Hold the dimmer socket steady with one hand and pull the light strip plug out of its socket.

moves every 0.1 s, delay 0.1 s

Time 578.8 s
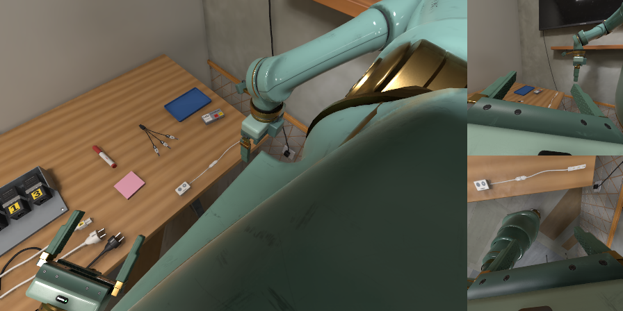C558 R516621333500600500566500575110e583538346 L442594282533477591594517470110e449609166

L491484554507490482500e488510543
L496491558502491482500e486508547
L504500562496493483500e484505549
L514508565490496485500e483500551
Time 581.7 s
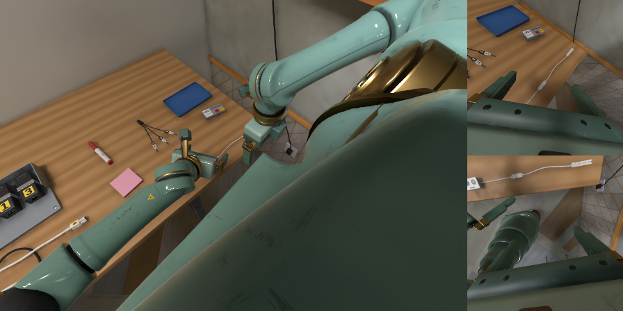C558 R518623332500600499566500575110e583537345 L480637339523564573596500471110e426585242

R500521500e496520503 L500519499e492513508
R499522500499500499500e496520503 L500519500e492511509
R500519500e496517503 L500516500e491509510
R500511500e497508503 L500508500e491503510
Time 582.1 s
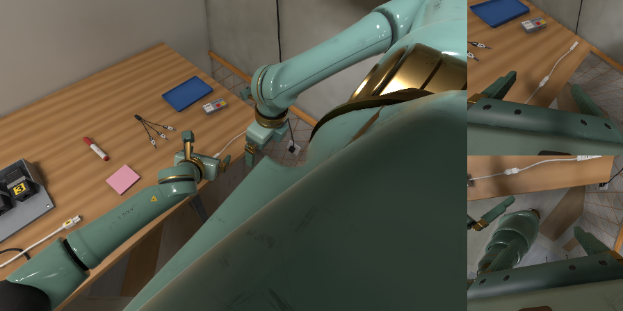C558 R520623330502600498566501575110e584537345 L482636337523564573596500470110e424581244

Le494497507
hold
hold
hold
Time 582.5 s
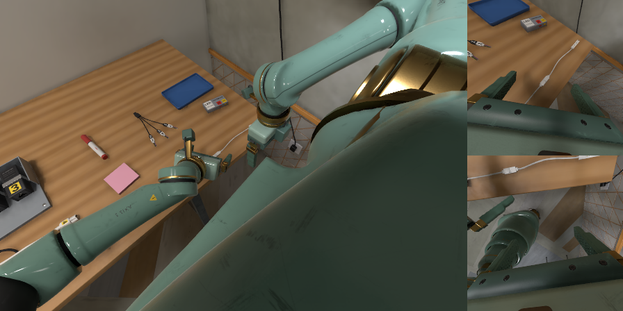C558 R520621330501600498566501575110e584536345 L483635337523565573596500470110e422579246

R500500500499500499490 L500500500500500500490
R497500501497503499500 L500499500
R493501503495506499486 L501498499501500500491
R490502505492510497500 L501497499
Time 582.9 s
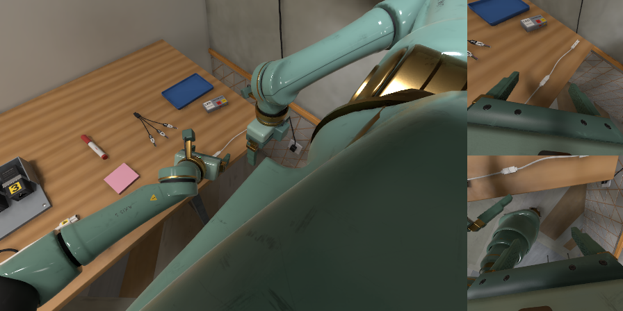C558 R519622330502600494569503572091e584538345 L483634337523564573596500470091e422579246

R488503506489513496490 L500497500500500500490
R486503507488514497500 L499496500
R486504507488513497490 L500497500500501500490
R486504506489513497500
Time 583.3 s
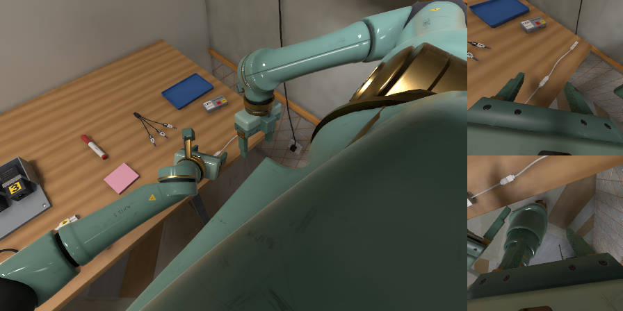C558 R514623333504598478580509559071e582548345 L483633337523564573595500470071e422578246

R485504506489514496491 L500500500500500500491
R485505507488514496500 L500502499
R485506507488513497490 L500503499500500500490
R485506507488513497500 L500503500
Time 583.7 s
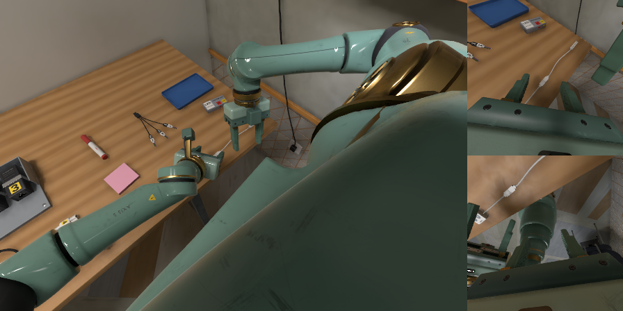C558 R508625336504592460591513539052e577558345 L483634336523564573595500470052e422578246

R485506507488514497490 L500503500500500500490
R485507507489514496500 L500504500
R485508507489514496500 L500504499
R485508507489513497500 L501503499
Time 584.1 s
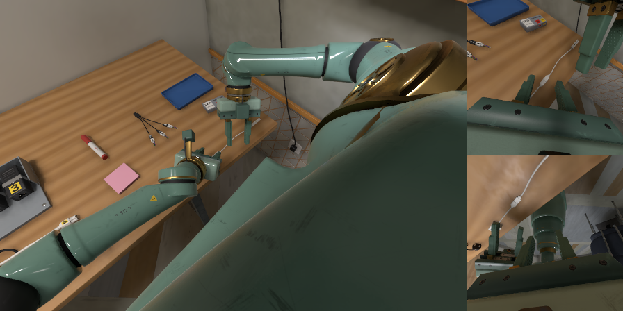C558 R501629339498582442598513515042e568567346 L483636337523564573595500470042e423579246

R484509508489513497500 L501503499
R484509508489514497500 L500503500
R484509508488514497497 L500503500
R484510508488514497500 L500503500
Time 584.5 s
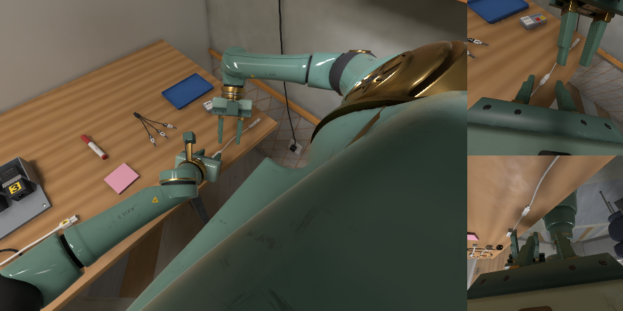C558 R495632342490572432599510495041e563572346 L483637337523564573595500470042e423580246

R484511508489513497500 L500503500
R486510507491512497500 L500502500
R488509506492510497500 L500502499
R491507505494507498500
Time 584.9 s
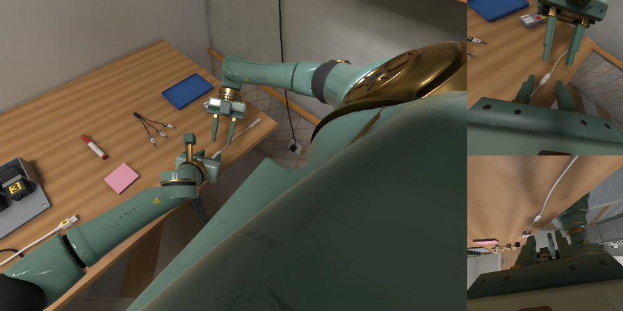C558 R488637345480561424597502476039e554577346 L483638337523564573595500470042e424580245

R494505503496505499500 L500501499
hold
R500500500500501500500 L501500500
hold
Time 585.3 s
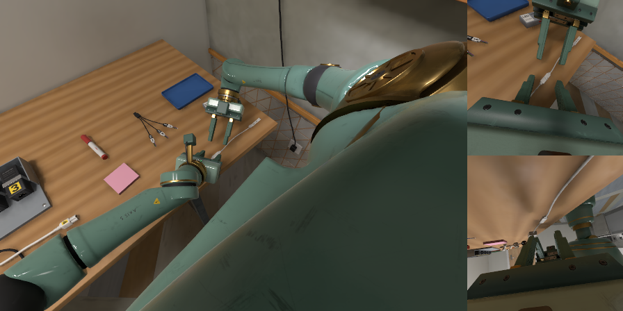C558 R486639347476557422595500470039e550579345 L483639337523564573595500470042e424580245

hold
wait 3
R499505495500500500497 L502504504500501501497
R497510491500501500496 L504508508
R497514491 L505512508500501500497
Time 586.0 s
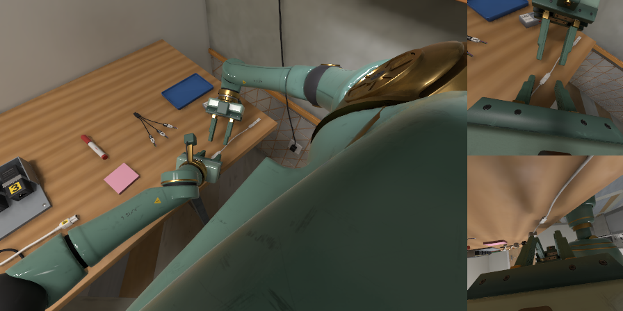C558 R486639346476558422595500470036e550579345 L483639337523564573595500469039e425580246

R499515494500501501500 L504513506500501500495
R499514496 L501513503500501500497
R499512498 L501511501
R500508499500500500497 L500508500
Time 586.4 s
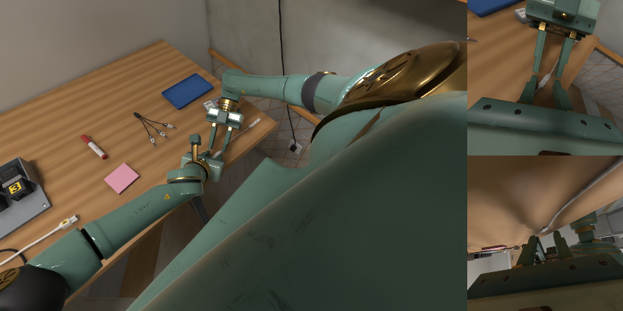C558 R485646343474557422595500469035e549583343 L485645340524564573595500468033e430581248

R500504500500500500497 L500504500
R500502500 L500502499
hold
hold
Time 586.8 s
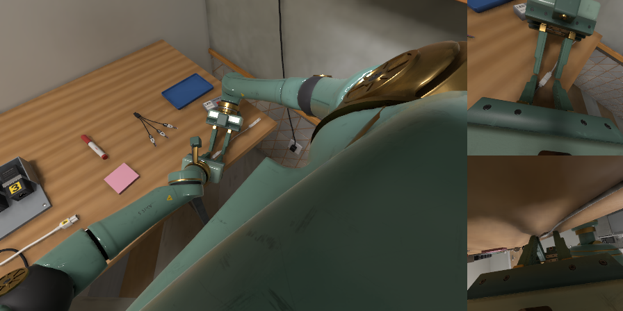C558 R485648343474557422595500469032e547584343 L485647341524564573595500468033e431582248

hold
R500502500501500500495 L500501499500500500495
hold
R499502501501500500495 L499501500499500501495
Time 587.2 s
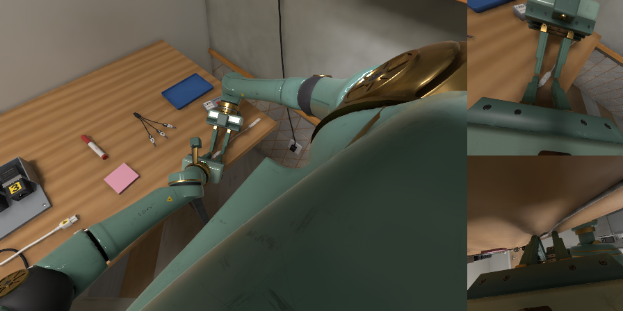C558 R485648343474557422595500469027e547584343 L485647340525563573595500468028e431583248

L499501500499500501500
R498501501501501500495 L499501500500500500495
hold
R498501500500500501495 L499501501500500500495
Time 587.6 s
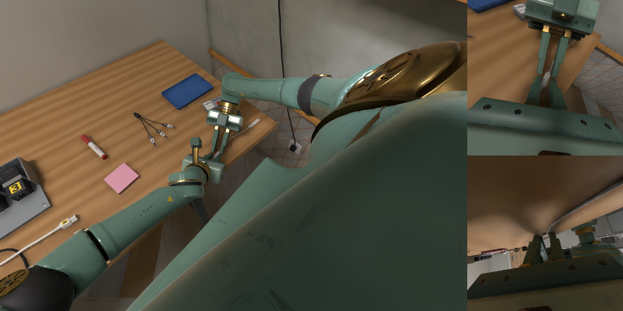C558 R485648343475557422595499469019e547584343 L485647340525564573595500468018e431583248

hold
R499501500501500501496 L498501501499499501496
hold
R499501500500501500497 L499501501500500500497
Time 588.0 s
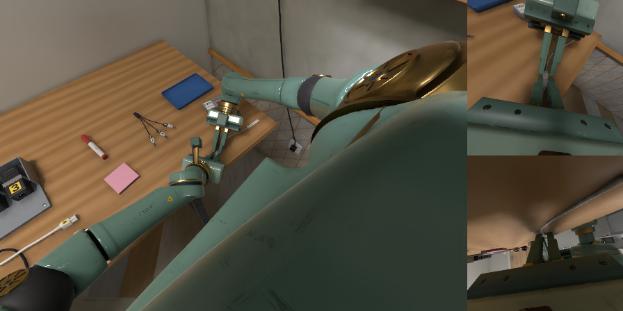C558 R485648343474557422595500469011e547584343 L485647340524564573595500468011e431582248

hold
R499501500500500500497
L499501500
hold
hold
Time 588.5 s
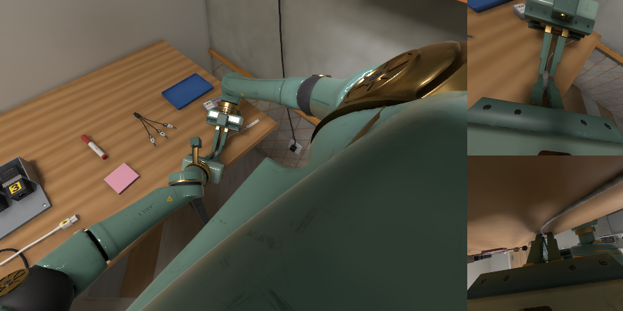C558 R485648343474557422595500469010e547584343 L485647340525564573595500468010e431583248

R500501502
R501501505
R503501509
R504501513
R505501514
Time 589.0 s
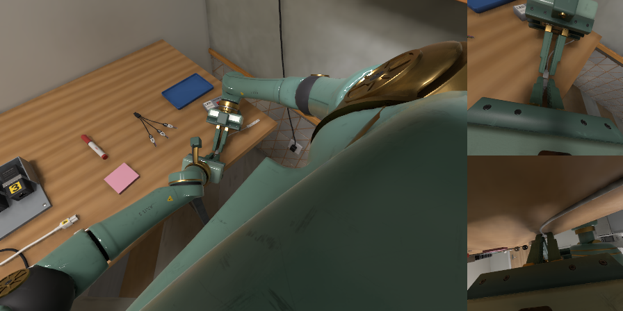C558 R486648346474556421595500469010e545583343 L485647341525564573595500468010e431583248

R504500511502500500500
R503500509
R502500507
hold
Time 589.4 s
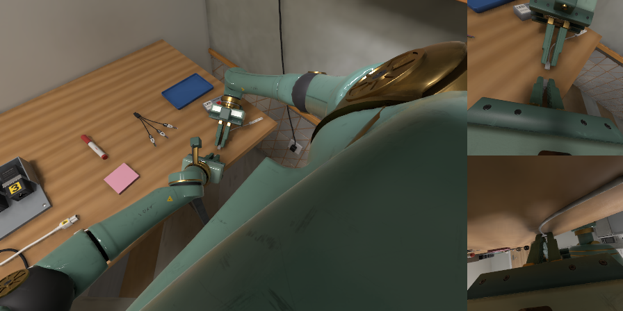C558 R487648350474557422595500469010e544583344 L485647340525564573595500468010e431583247

hold
hold
R500500500500500500518 L500501499500500501518
hold
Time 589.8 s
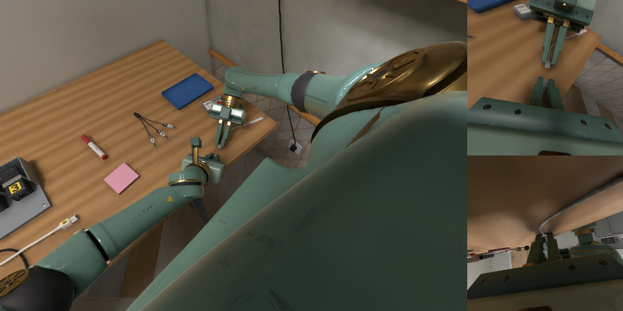C558 R487648350474557422595500469010e543582344 L485647340524564573595500468012e431583247

hold
hold
R501497501501500500508 L502498498499500500509
R502491504502500499500 L501492495
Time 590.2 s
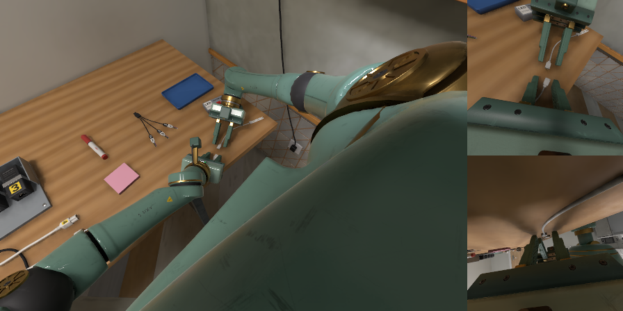C558 R487648350474557422595500469036e543582344 L484647340524564573595501469037e431583247

R503481507503500499506 L499482492500500500506
R504471510505500499500 L496471488
R505465512506500498503 L495465486
R505463514506500498500 L496463485
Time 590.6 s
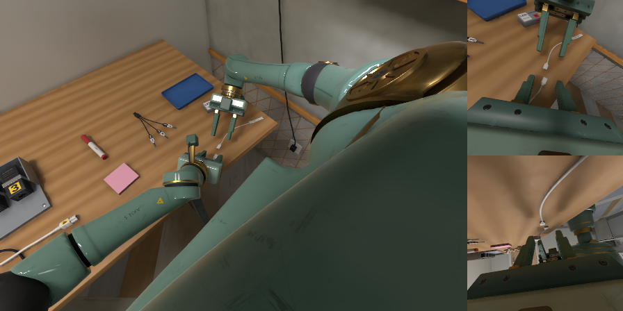C558 R489639354475562426595500469045e549578346 L483638336524564573595501469043e425580246

R504468512504500498500 L497468487
R503475509503500499500 L497475490
R502485506502500499500 L498484494500500499503
R501493503501500500500 L500492497
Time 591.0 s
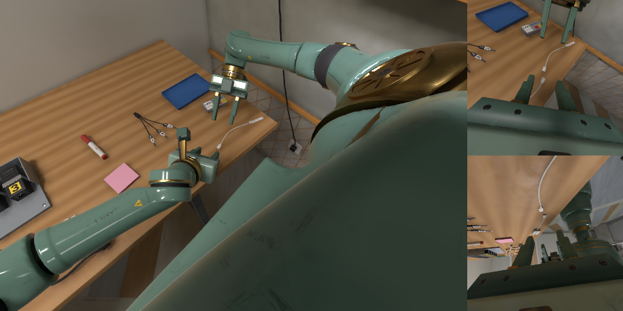C558 R490627359477568430595500468045e554570350 L482626331524564573595501468043e416575244

hold
hold
hold
hold
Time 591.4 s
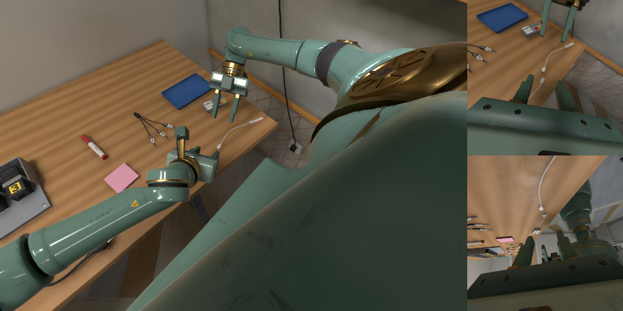C558 R490626359477568430595500468045e555569350 L482625331524564573595500468046e415574244

hold
hold
hold
hold
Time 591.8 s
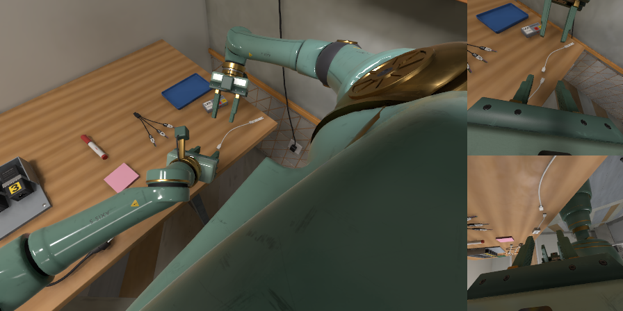C558 R490626359477568430595500468045e555569350 L482625331524564573595500468046e415574244

hold
hold
hold
hold
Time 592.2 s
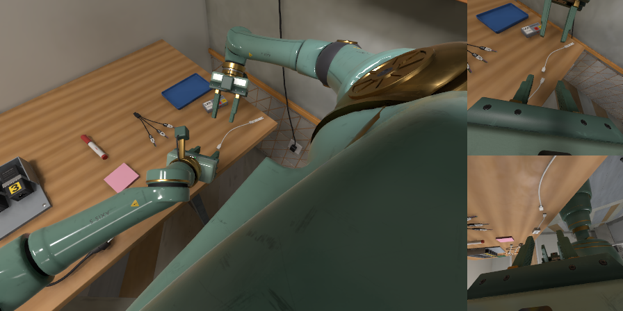C558 R490626359477568430595500468045e555569350 L482625331524564573595500468046e415574244

done
